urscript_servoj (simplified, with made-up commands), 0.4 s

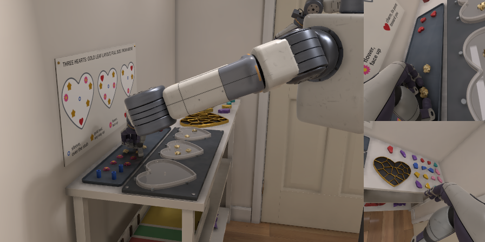R joints 9 118 -5 117 99 -48 30, 472 -409 295, 0 0 -100, 100 0 0, 96, tips 15 -12 123, 21 106 124, 4 106 125, -13 107 122, -28 104 102. L joints 61 46 -77 82 63 -43 13, 640 223 -12, 0 0 -100, -89 46 1, 14, tips 17 -26 106, 17 -68 107, 6 -43 74, -10 -40 66, -21 -39 60. Torso joints 683. Base. Camera -324 968 456, 68 -68 -27, -70 -71 0
right: servoj([0.1502, 2.0588, -0.0929, 2.0500, 1.7251, -0.8293, 0.5242])
right: rq_move(0)
right: set_thumb([0.015, -0.012, 0.123])
right: set_index([0.021, 0.106, 0.124])
right: set_middle([0.004, 0.106, 0.125])
right: set_ring([-0.013, 0.107, 0.122])
right: set_little([-0.028, 0.104, 0.102])
left: servoj([1.0602, 0.7944, -1.3512, 1.4359, 1.1024, -0.7445, 0.2238])
left: rq_move(217)
left: set_thumb([0.017, -0.026, 0.106])
left: set_index([0.017, -0.068, 0.107])
left: set_middle([0.006, -0.043, 0.074])
left: set_ring([-0.010, -0.040, 0.066])
left: set_little([-0.021, -0.039, 0.060])
set_torso([0.683])
set_base([0.000, 0.000, 0.0000])

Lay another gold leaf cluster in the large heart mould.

right: servoj([0.1492, 2.0591, -0.0921, 2.0499, 1.7251, -0.8291, 0.5246])
left: servoj([1.0583, 0.7944, -1.3515, 1.4353, 1.1010, -0.7435, 0.2243])
left: rq_move(235)
left: set_thumb([0.017, -0.031, 0.106])
left: set_index([0.017, -0.064, 0.108])
left: set_middle([0.007, -0.043, 0.074])
set_base([0.000, 0.000, 0.0002])
